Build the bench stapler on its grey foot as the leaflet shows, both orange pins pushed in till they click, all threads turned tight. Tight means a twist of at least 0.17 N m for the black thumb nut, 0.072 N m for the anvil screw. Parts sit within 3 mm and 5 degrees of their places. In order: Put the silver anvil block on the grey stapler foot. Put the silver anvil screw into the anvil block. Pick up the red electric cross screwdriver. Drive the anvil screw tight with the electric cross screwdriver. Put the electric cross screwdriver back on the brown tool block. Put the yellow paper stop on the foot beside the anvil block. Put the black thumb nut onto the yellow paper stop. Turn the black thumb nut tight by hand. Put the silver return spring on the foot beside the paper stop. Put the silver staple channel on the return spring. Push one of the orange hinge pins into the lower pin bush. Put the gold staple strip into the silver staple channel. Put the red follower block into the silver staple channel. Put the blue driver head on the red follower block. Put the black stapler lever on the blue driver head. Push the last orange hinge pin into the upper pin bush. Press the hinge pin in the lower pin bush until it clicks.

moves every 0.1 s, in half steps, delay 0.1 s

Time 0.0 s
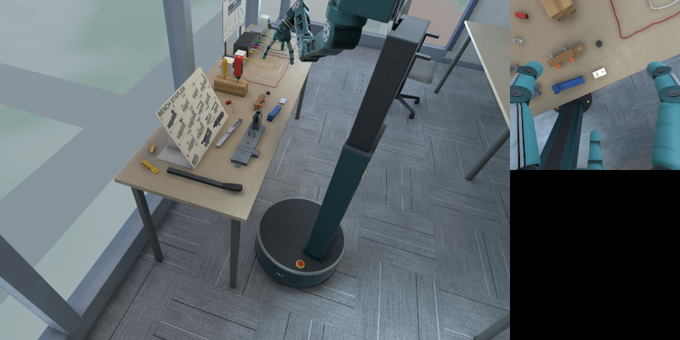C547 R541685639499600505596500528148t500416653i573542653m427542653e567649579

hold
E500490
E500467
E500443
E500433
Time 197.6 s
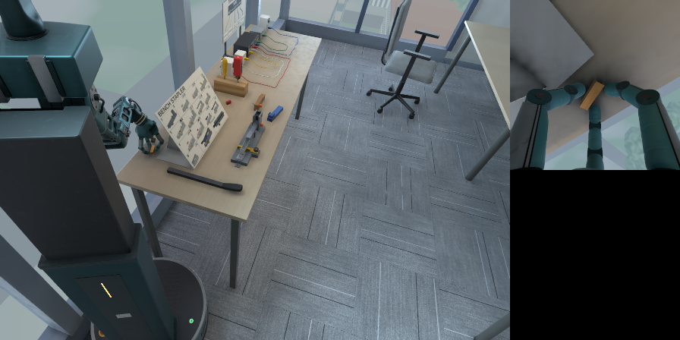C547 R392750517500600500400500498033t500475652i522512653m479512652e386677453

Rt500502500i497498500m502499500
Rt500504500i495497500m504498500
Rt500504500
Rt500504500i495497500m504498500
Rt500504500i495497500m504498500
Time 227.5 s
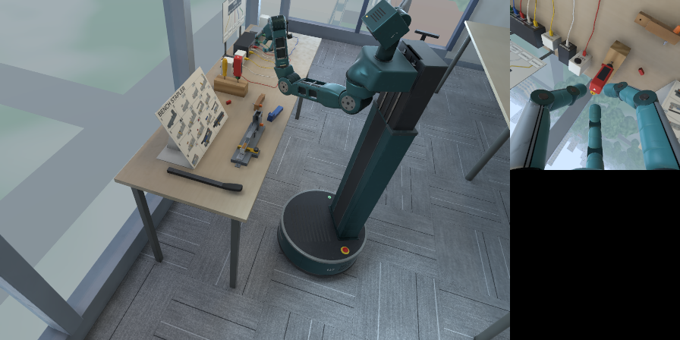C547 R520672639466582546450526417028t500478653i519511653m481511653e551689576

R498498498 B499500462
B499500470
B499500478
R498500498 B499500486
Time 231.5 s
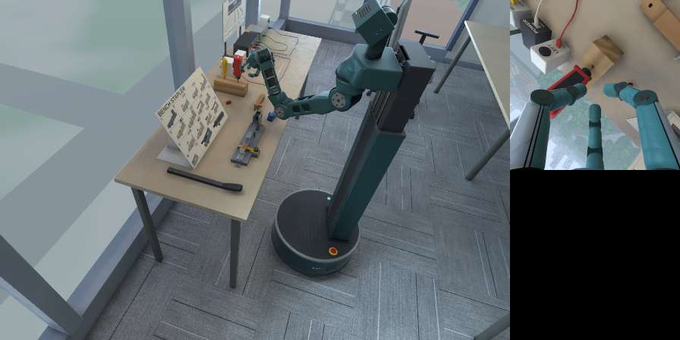C547 R500708635462582543474535410028t500478653i519511653m481511653e549718566

R460544455471490470500
R450560452469484464500
R440568459471478470500
R433570467474474480500
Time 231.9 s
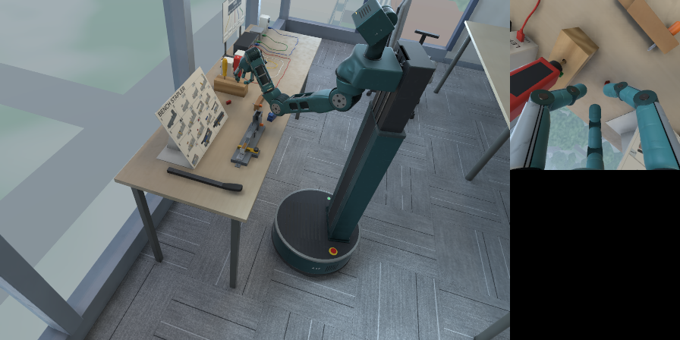C547 R493718626479595523487521403028t500478653i519511653m481511653e541711565

R432568484473470490500
R438566497470468497500
R452564504472474502500
R470556505482484504500
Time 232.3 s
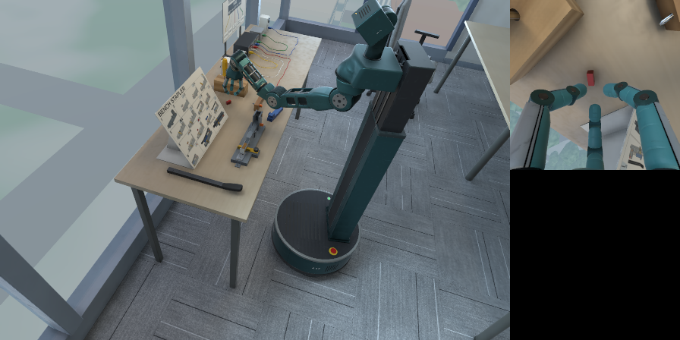C547 R479734621488599499511500401028t500478653i519511653m481511653e536701567

R484536503492492505500
hold
R500500502500500502500
hold
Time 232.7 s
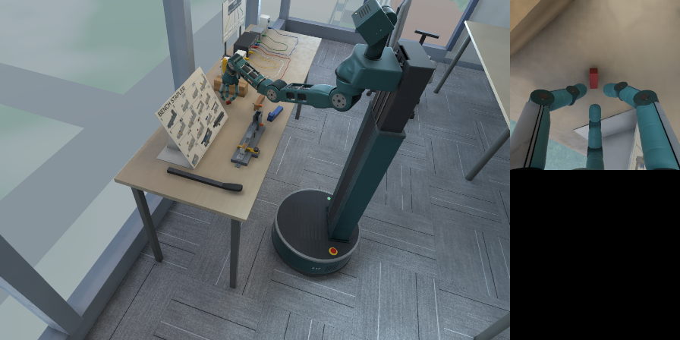C547 R474742621487599489519491402028t500478653i519511653m481511653e536697570

hold
hold
hold
R498514502
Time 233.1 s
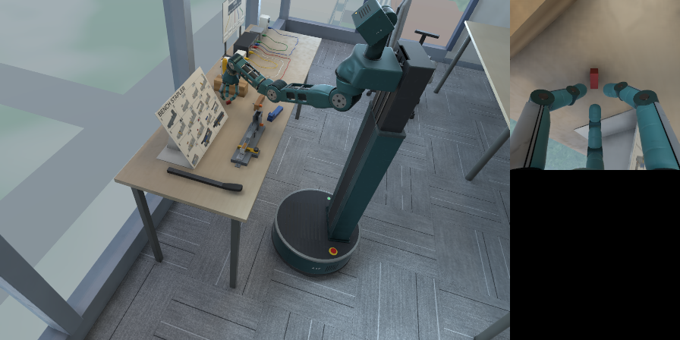C547 R474742621487599489518491402028t500478653i519511653m481511653e536697570

R498526504500498500500
R498530502
R500526500
R500516500
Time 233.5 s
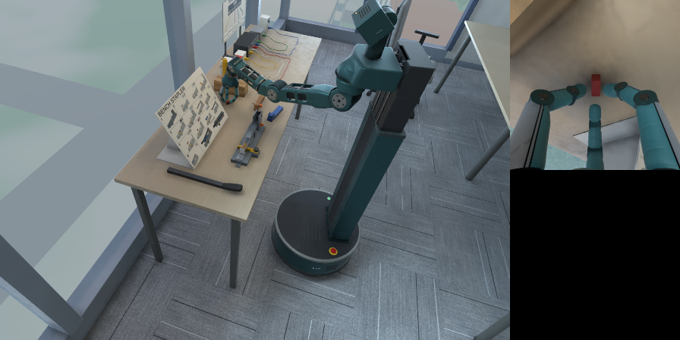C547 R474747621487599488519491402028t500478653i519511653m481511653e536697570

R500504500
hold
Rt500503500i497498500m503498500
Rt500505500i495497500m505497500
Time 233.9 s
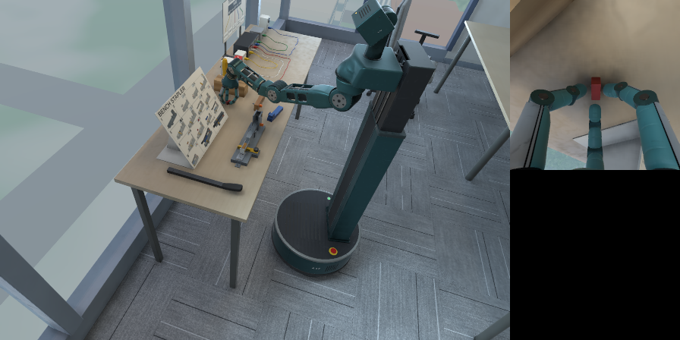C547 R474748621487599489519491402028t500478653i519511653m481511653e537697570

Rt500505500
Rt500505500i495497500m505497500
Rt500505500i495497500m505497500
Rt500505500i495497500m505497500
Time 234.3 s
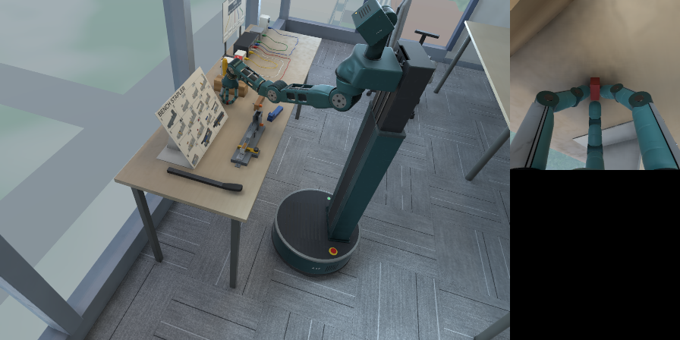C547 R474748621487599489519491402016t500484653i514508653m486508653e537697570

Rt500500499i499499499m505497499
Rt500503498i495497497m503498498
Rt500507497i491495495m507496496
Ri492495496m505497496
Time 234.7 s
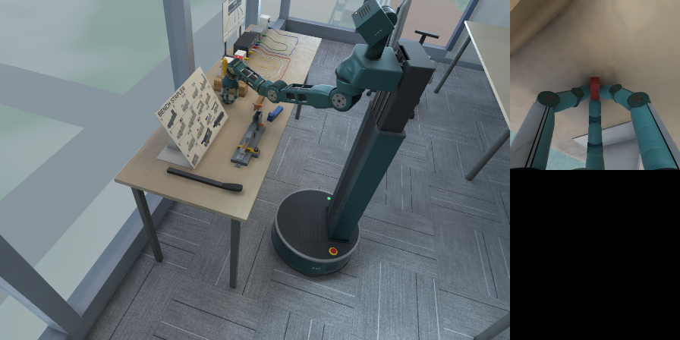C547 R474748621487599489519491402013t500484653i513508653m489507653e537697570

Rt500505498i494496497m504497498
R500494500i494496497
R500488500
R500486500t500505498i494496497
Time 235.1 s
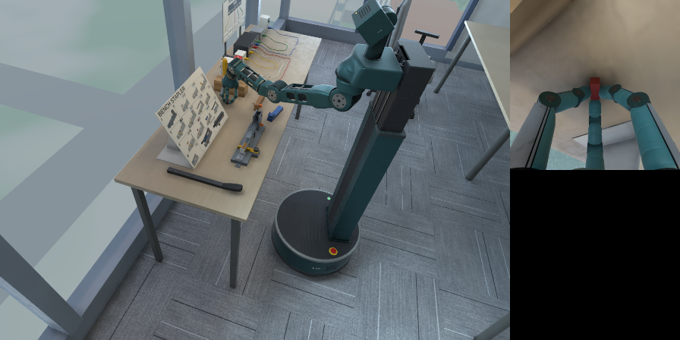C547 R474747621487599489519491402012t500485653i513507653m489507653e537697570

R500486500
hold
Ri493495497
Rm505497497
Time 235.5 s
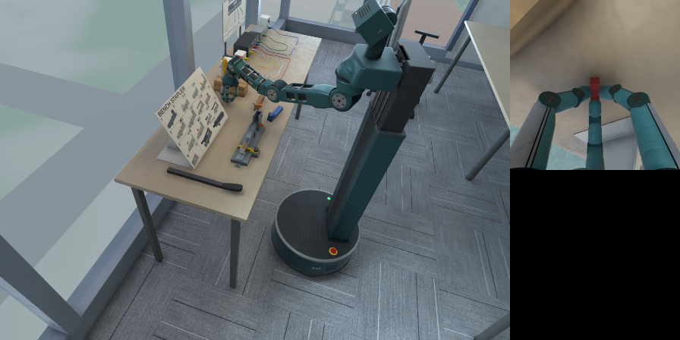C547 R474745621487598489519491402012t500485653i513507653m489506653e536697570

Rt500506497
R504496498i493495496
R519480492506500498500i493495496
R537464485512498495500i493495496
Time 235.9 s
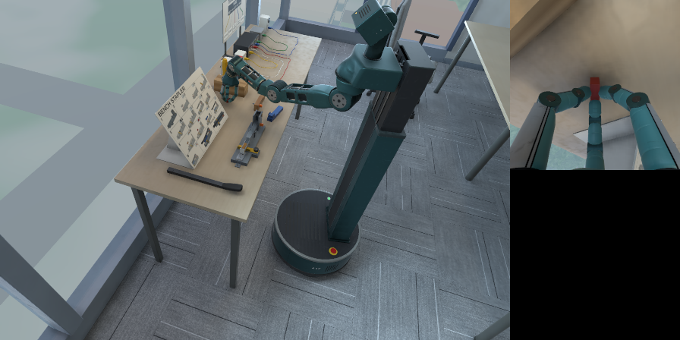C547 R475744621487599489519492402011t500485653i513507653m489506652e537697570

R550456478516492499500i493494496m505496497
R560458473518488500500i492494496m506496497
R564460473516486505500i492494496m506496497
R560454473514486521500i492494496
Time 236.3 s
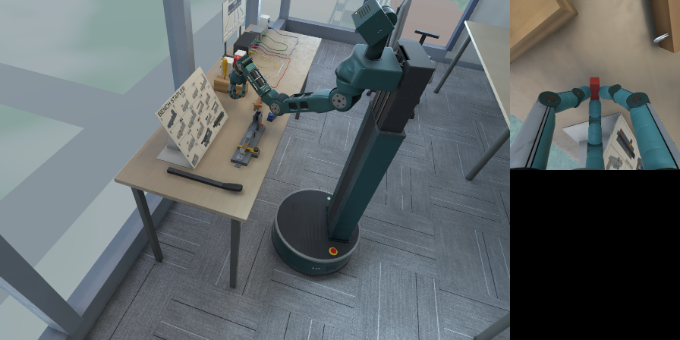C547 R486735617487599501525505403011t500485653i512507653m489506652e542712565

R556450471511486535500t500507497i492494495
R519466468519494539500i492494495
R467494469531508538500i492494495
R435514471533516529500i493494496
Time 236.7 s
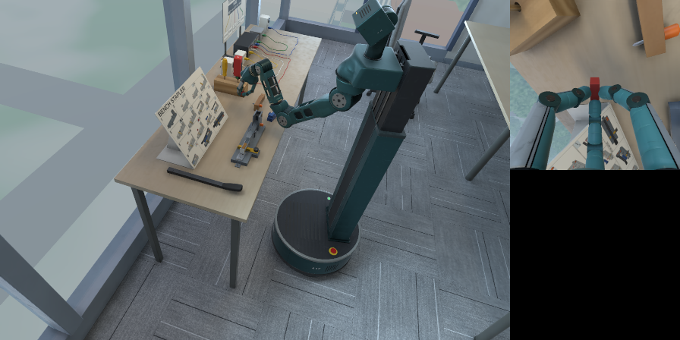C547 R493727611462592514527526407011t500485653i512507653m489506652e552726560

R432524480528514518500i493494496m505496497
R453520490519510510500i493494496m505496497
R482510498i493493496m505496497
Ri493493496m505496497
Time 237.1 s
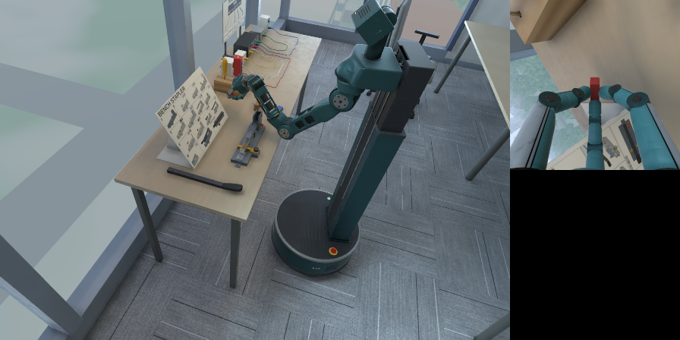C547 R480731608454582534514544411011t500485653i512507653m489506652e553733548

Ri493493496m505496497
Ri493493496m505496497
R500498500i493493496m505496497
R500492500i493493496m505496497e500492500
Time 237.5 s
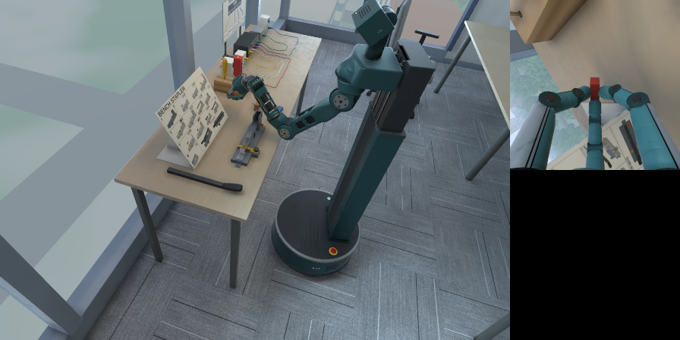C547 R480731608454582534514544411011t500485653i512507653m489506652e554734547

R500484500i493493495m505496497e500484500
R500478500i493493495m505496497e500478500
R500472500i493493495m505496497e500470500
R500464500i493493496m505496497e500462500
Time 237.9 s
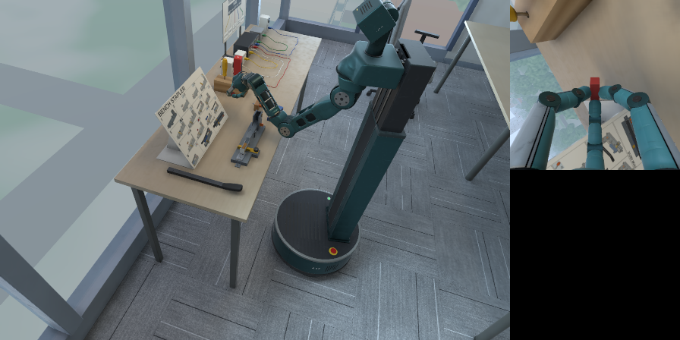C547 R480727608454582534514544411011t500485653i512507653m489506652e553731547

R500458500i493493496m505496497e500458500
R500452500i493493496m505496497e498456500
R500448500i493493496m505496497e496454502
R500450500i493493496m505496497e496456502
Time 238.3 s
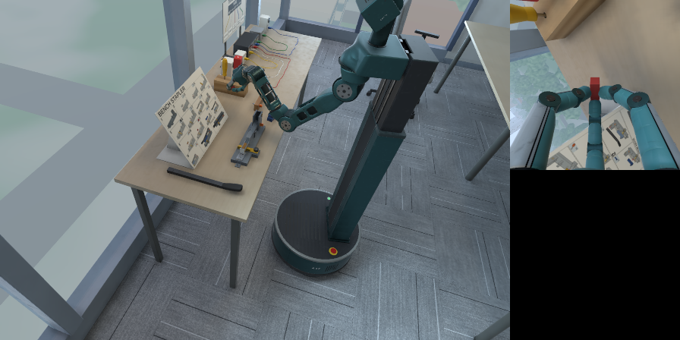C547 R480717608454582534514544411011t500485653i513507653m489506652e553722547

R500458500i493493496m504496497e498460500
R500460500i493493496m504496497e500462500
R500462500i493493496m504496498e502462498
R500460500i493493496m504496498e502460498
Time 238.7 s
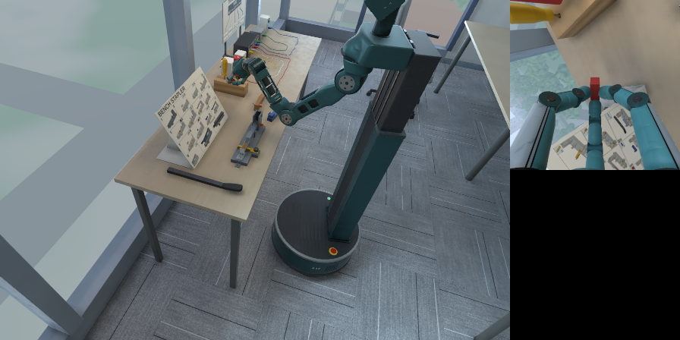C547 R480707608454582534514544411011t500485653i513507653m489506652e553712548

R500460500i493493496m504496498e500458500
R500458500i493493496m505496497e500460500
R500458500i493493496m505496497e500460500
R500460500i493493496m504496498e500460498
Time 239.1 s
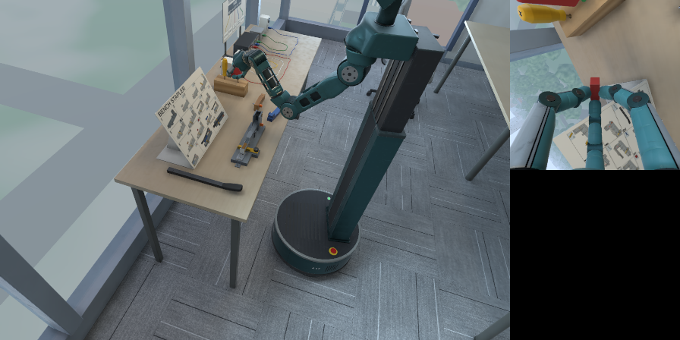C547 R480698608454582534514544411011t500485653i513507653m489506652e553703548

R500460498i493493496m504496498e500460500
R500460498i493493496m504496498e500460500
R500460500i493493496m504496497e500460500
R500462500i493493496m504496497e502460500
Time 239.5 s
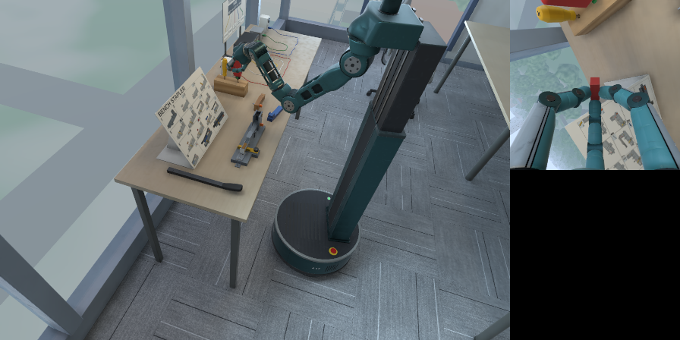C547 R480689608454582534514544411011t500485653i513507653m489506652e553694548

R500458500i493493496m504496498e500460500
R500458500i493493496m504496498e500460500
R500460500i493492496m504496498e500460500
R500464500i493492496m504496498e502462500
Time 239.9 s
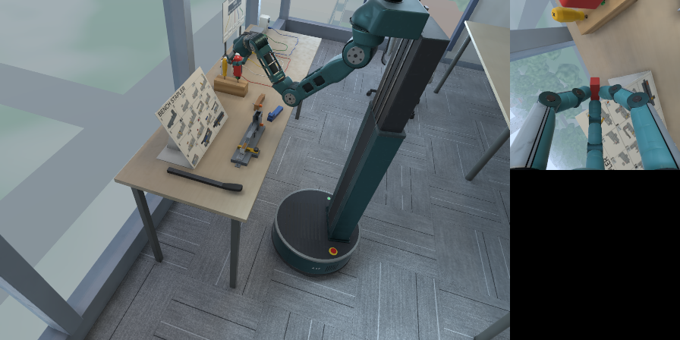C547 R480680608454582534514544411011t500485653i513507653m489506652e553685548

R500460500i493492496m504496498e500460500
R500458500i493492496m504496498e500460500
R500460500i493492496m504496498e500460500
R500462500i493493496m504496498e500462500
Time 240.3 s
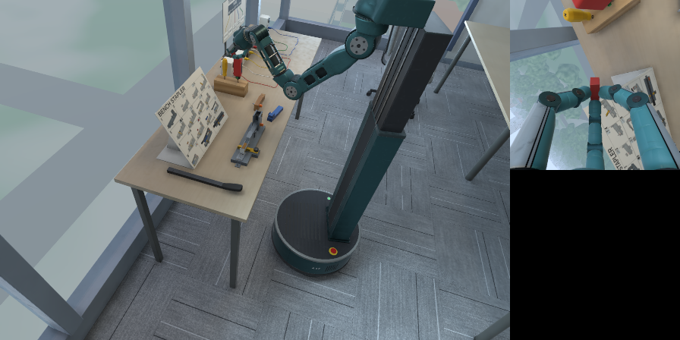C547 R480671608454582534514544411011t500485653i512507653m489506653e553676548

R500464500i493493496m504496498e502462500
R500460500i493493496m504496497e500460500
R500458500i493493496m504496497e500460500
R500460500i493493496m504496497e500460500
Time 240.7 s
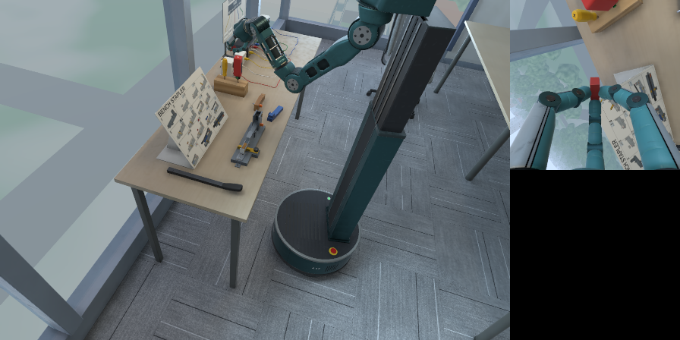C547 R480663608454582534514544411011t500485653i512507653m489506653e553668548

R500460500i493493496m504496498e500460500
R500460500i493493496m504496498e500460500
R500460500i493493496m504496498e500460500
R502462500i493493496m504496498e502462500
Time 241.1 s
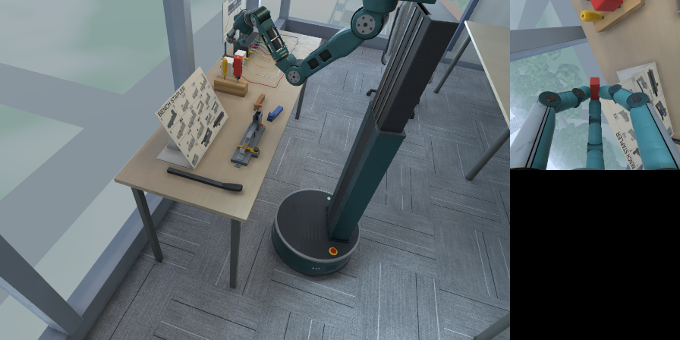C547 R480654608454582534514544411011t500485653i512507653m489506653e553659548

R500464500i493493496m504496498e502462498
R500470500i493493496m504496498e506464496
R500480498i493493496m504496498e504474498
R500488500i493493495m504496497e502486498
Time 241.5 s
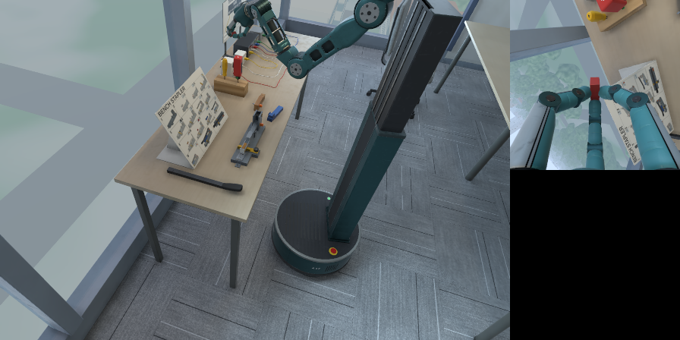C547 R480647608454582534514544411011t500485653i512507653m489506653e553650547

Ri493493495m504496497
R500498500i493493496m504496498
Ri493493496m504496498
Ri493493496m504496498
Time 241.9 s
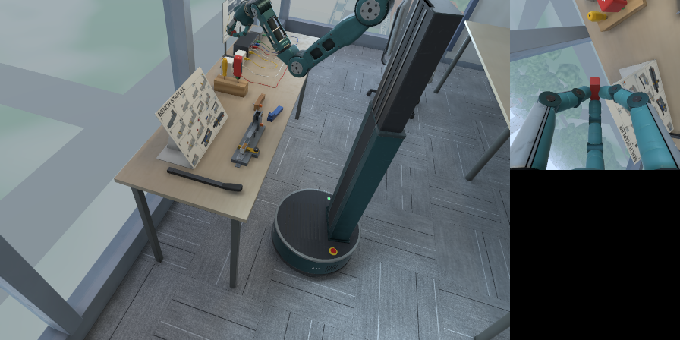C547 R480646608454582534514544411011t500485653i513507653m489506653e554649547

Ri493493496m504496498
R502500498i493493496m504496498
R504514482500498500500i493493496m504496498
R511534463500496502500i493493496m504496497
R515552443500494504500i493493496m504496497
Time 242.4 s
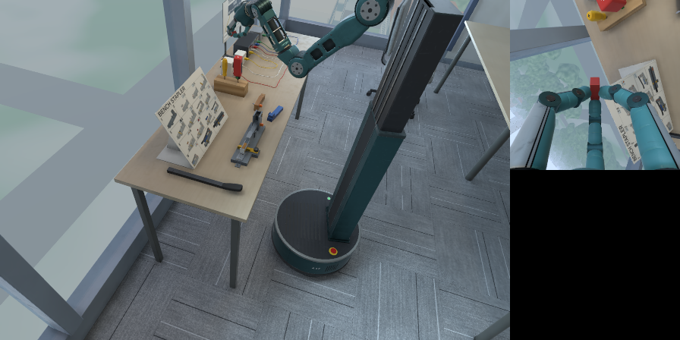C547 R481647606453582533514544411011t500485653i513507653m489506653e555650546

R520566430500492504500i493493496m504496497
R522572426500492504500i493493496m503496498
R522572426500492504500i493493496m503496498
R520574424500492504500i493493496m503496498
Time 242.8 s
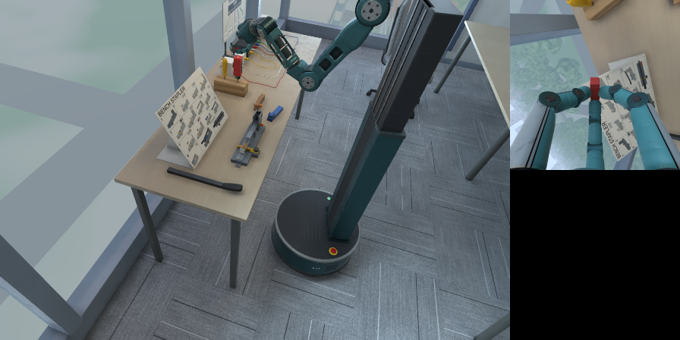C547 R485661592449580531518545412011t500485653i513507653m489506652e567659536

R520574426498490502500i493493496m503496498
R520574426498490500500i493493496m503496498
R520572426498490500500i493493496m503496498
R520574426496488498500i493493496m503496498
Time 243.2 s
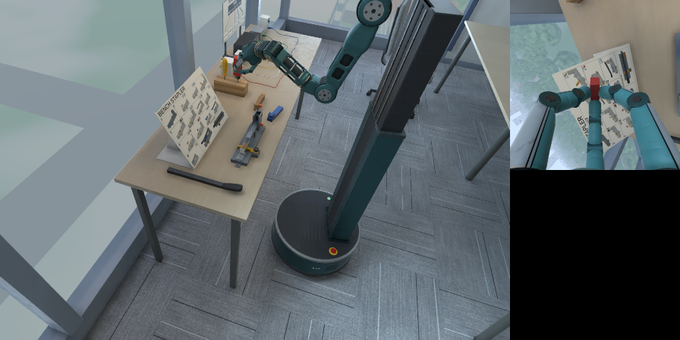C547 R489677575446580527523545414011t500485653i513507653m489506652e583665526

R522574426496486496500i493493496m503496498
R520572426493486493500i493493496m503496498
R520574428493486487500i493493496m503496498
R518572428490484481500i493493496m503496498
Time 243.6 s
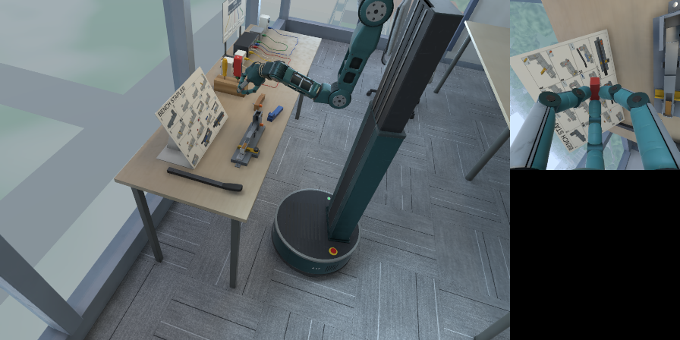C547 R494693559446582520532542415011t500485653i513507653m489506652e595667522

R518570426488482475500i493493496m503496498
R516570424485480469500i493493496m503496498
R516570426481480463500i493493496m503496498
R514570427479478460500i493493496m503496498
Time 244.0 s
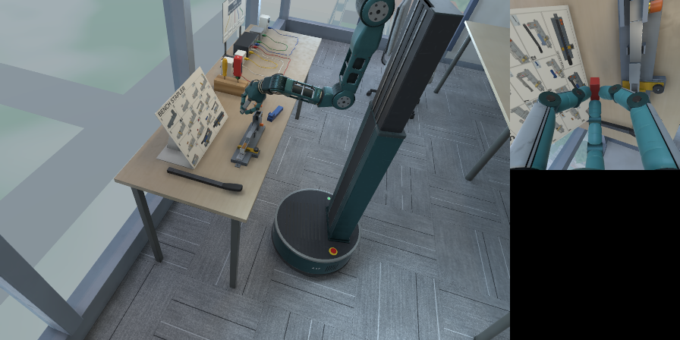C547 R498710542460592507550527418011t500485653i513507653m489506652e596667521

R512570431478478458500i493493496m503496498
R510566447481484465500i493493496m503496498
R507556467486490477500i493493496m503496498
R503534484491494489500i493493496m503496498
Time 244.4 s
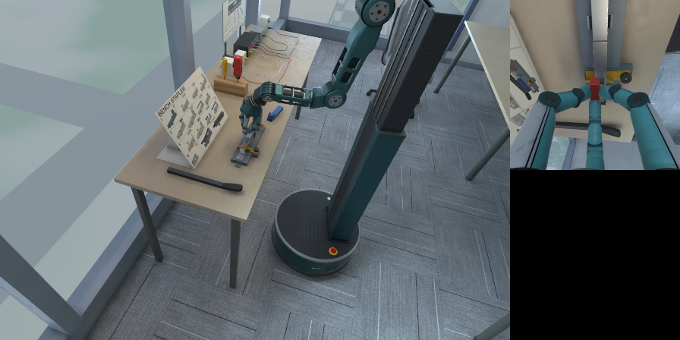C547 R502725527489599488565498424011t500485653i513507653m489506652e586666521

R502510496i493493496m503496498
R502498500500500500500i493493496m503496498
Ri493493496m503496498
R498500500i493493496m503496498
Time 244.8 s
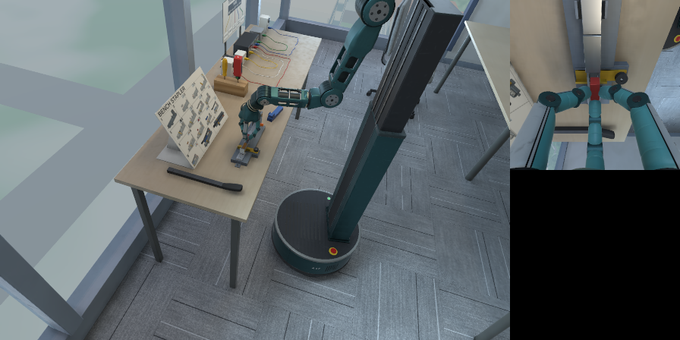C547 R503730525494599485567492426011t500485653i513507653m489506652e584665521

R496506500i493493496m503496498
R496512500502500498500t501507497i493493496m503496498
R498514504t501507497i493493496m503496498
R501512506t501507497i493493496m503496498
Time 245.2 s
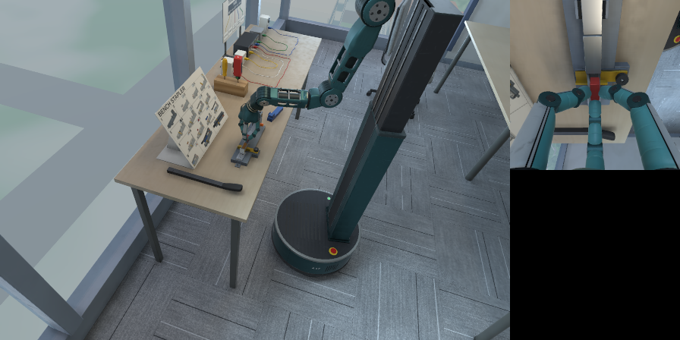C547 R502731525495599485567492426011t500485653i513507653m489506652e583665521

Rt501507497i493493496m503496498
Rt501507497i493493496m503496498
Rt501507497i493493496m503496498
Rt501507497i493493496m503496498
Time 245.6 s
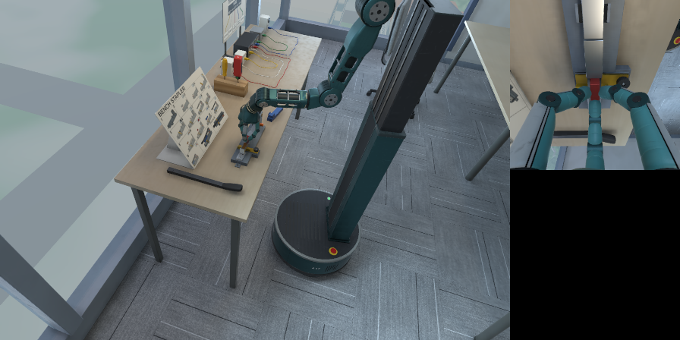C547 R502733525495599486567492426011t500486653i513507653m489506652e582665521

Rt501507497i493493496m503496498
R500502502t501507497i493493496m503496498
R500504502t501507497i493493496m503496498
R498508500t501507497i493493496m503496498
R498514500t501507497i493493496m503496498
R500514500t501507497i493493496m503496498
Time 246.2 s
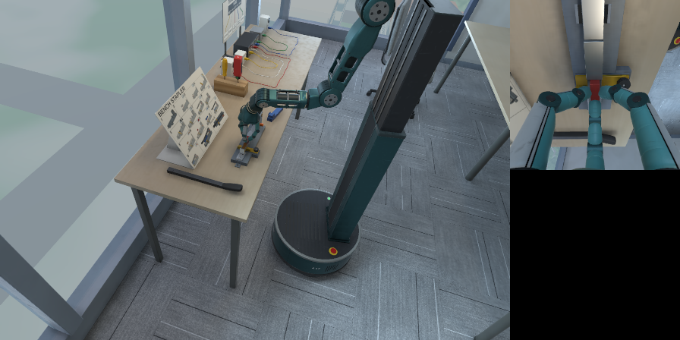C547 R502734526495599485567492426011t500486653i513507653m489506652e582665521

R500512498t501507497i493493496m503496498
R500508498t501507497i493493496m503496498
Rt501507497i493493496m503496498
Rt501507497i493493496m503496498
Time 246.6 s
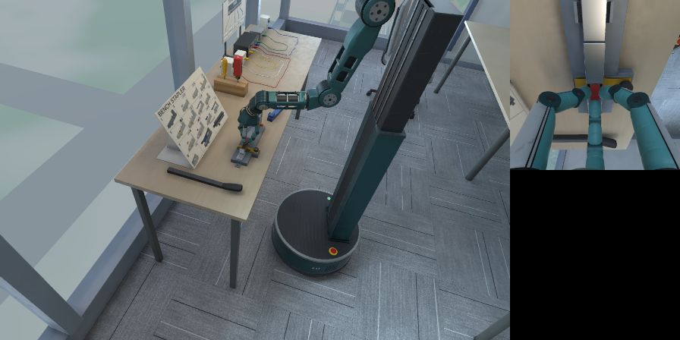C547 R502736525495599486567492426011t500486653i513507653m489506652e582665521

Rt501507497i493493496m503496498
Rt500505498i494494497m502497499
Rt500502499i498498499m501499500
Rt500499500i501500500m499500500
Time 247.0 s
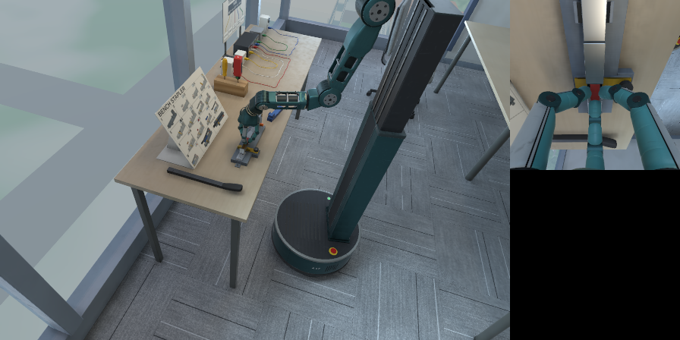C547 R502736525495599486567492426011t500485653i513507653m489506652e582665521

Rt500499500m499501500
Rt500498500i502501500m498501500
Rt500498500i502501500m497502501
R500502500t500497500i503502500
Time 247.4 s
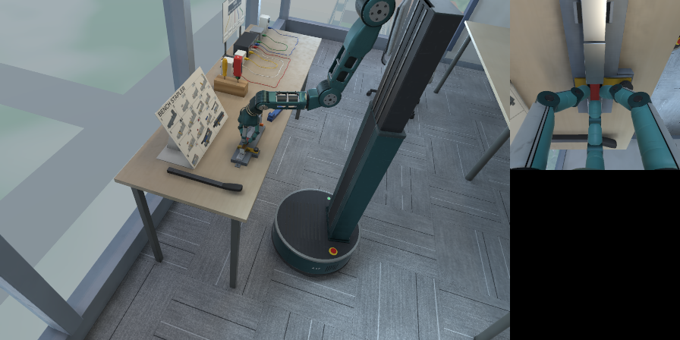C547 R502736525495599486567492426014t500483653i514508653m488507652e582665521

Rm496502501
Rt500500499i503502500
Ri501501500m496502501
Rt500501500
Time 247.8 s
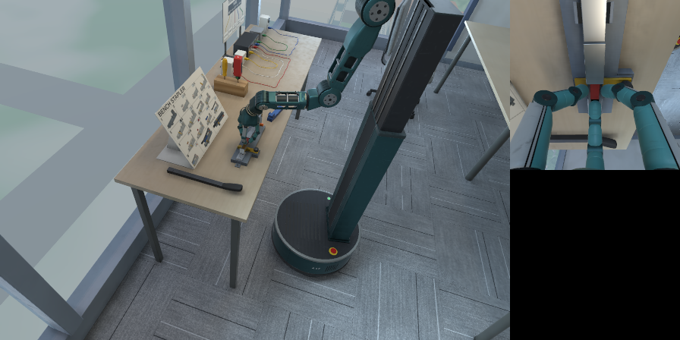C547 R502736525495599486567492426020t500481653i517510653m486508652e582665521

hold
Ri499500500m497502500
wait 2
Rm499501501
R500498500t500498500i502501500m497502501
R500480500t500492500i507504500m491505501
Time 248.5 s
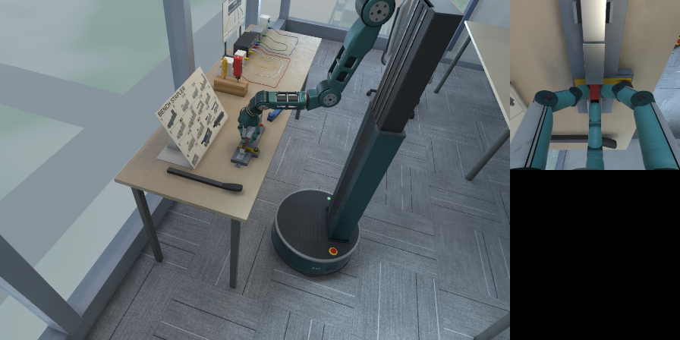C547 R502736525495599485567492426021t500482653i516509653m483510652e582665521

R500458504502500502500t500487500i511507500m488507501
R508438523509506513500t500485500i513507500m488507500
R520430548514512529500m493504500
R530436572521520538500
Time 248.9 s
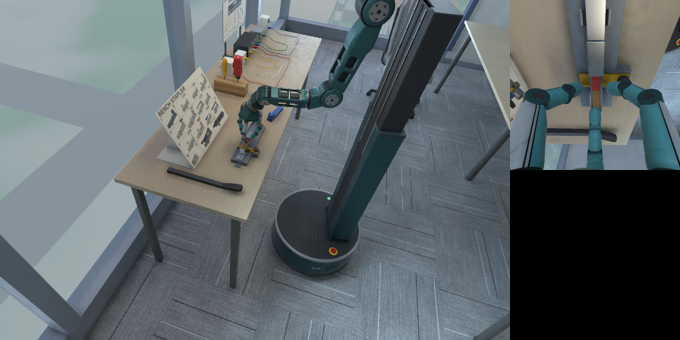C547 R503728528491599489566497425044t500470653i526515653m473516653e586666521

R535450585524526544500
R540458591524532546500
R542466591524538542500
R546474590519544533500
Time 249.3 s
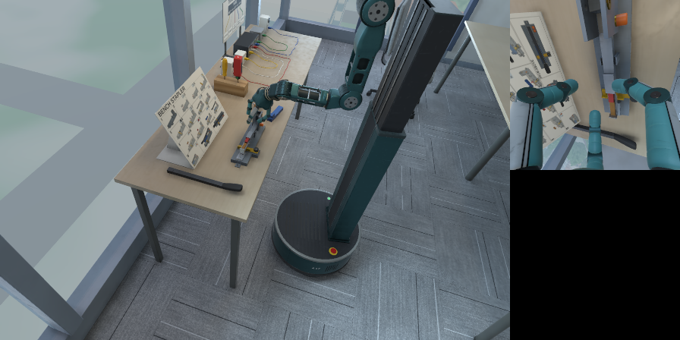C547 R509716546460591509546528416054t500464653i531518653m470517653e606667520

R548484590512546523500
R552500592503542512500
R554516590496536498500
R552530588487528485500
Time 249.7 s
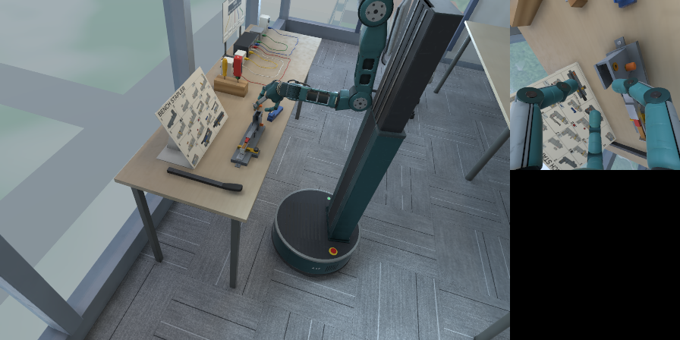C547 R520712566451582530512541409054t500464653i531518653m470517653e614666517

R547542586480522476500
R543552585475516468500
R539560583471512464500
R533566580469508462500
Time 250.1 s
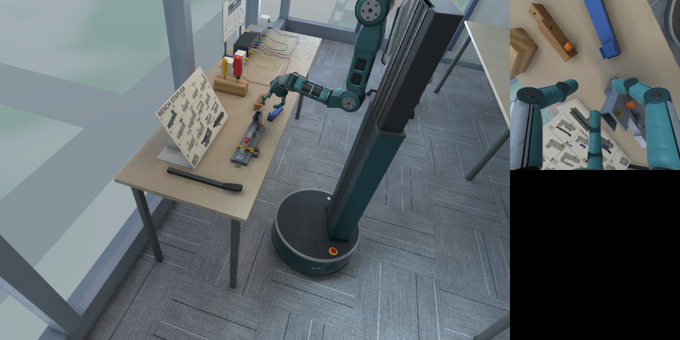C547 R531721585471592525501526403054t500464653i531518653m470517653e603667518

R530570574469506464500
R525564556476504472500
R517554535484502481500
R507532515493502491500
